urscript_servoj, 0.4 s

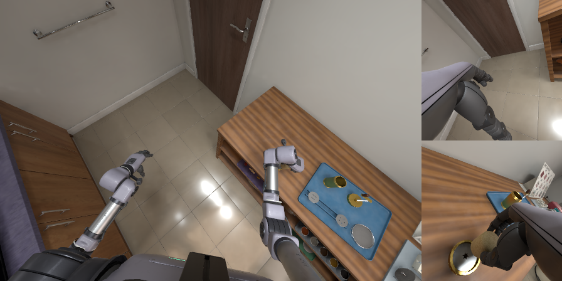R joints 9 3 79 -34 -89 91, 448 -402 91, 0 0 -100, 0 -100 0, 37, tips 15 20 124, 23 72 125, 5 72 125, -12 41 58, -27 39 54. L joints -35 33 121 13 -46 23, 315 384 117, 0 0 -100, -100 0 0, 96, tips 15 12 123, 26 -105 124, 5 -106 125, -16 -106 122, -40 -102 103. Torso joints 580. Base. Camera 215 9 888, 36 6 -93, 16 -99 0
servoj([0.1645, 0.0573, 1.3751, -0.5880, -1.5450, 1.5802]) # right
rq_move(157) # right
set_thumb([0.015, 0.020, 0.124]) # right
set_index([0.023, 0.072, 0.125]) # right
set_middle([0.005, 0.072, 0.125]) # right
set_ring([-0.012, 0.041, 0.058]) # right
set_little([-0.027, 0.039, 0.054]) # right
servoj([-0.6179, 0.5810, 2.1038, 0.2284, -0.8053, 0.3983]) # left
rq_move(0) # left
set_thumb([0.015, 0.012, 0.123]) # left
set_index([0.026, -0.105, 0.124]) # left
set_middle([0.005, -0.106, 0.125]) # left
set_ring([-0.016, -0.106, 0.122]) # left
set_little([-0.040, -0.102, 0.103]) # left
set_torso([0.580])
set_base([0.000, 0.000, 0.0000])

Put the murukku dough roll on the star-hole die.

servoj([0.2047, 0.0137, 1.2834, -0.6315, -1.5043, 1.6185]) # right
rq_move(196) # right
set_thumb([0.015, 0.024, 0.123]) # right
set_index([0.023, 0.069, 0.124]) # right
set_middle([0.005, 0.071, 0.124]) # right
set_ring([-0.011, 0.041, 0.059]) # right
set_little([-0.027, 0.038, 0.054]) # right
servoj([-0.6181, 0.5836, 2.1033, 0.2323, -0.8037, 0.3994]) # left
set_base([0.000, 0.000, -0.0002])
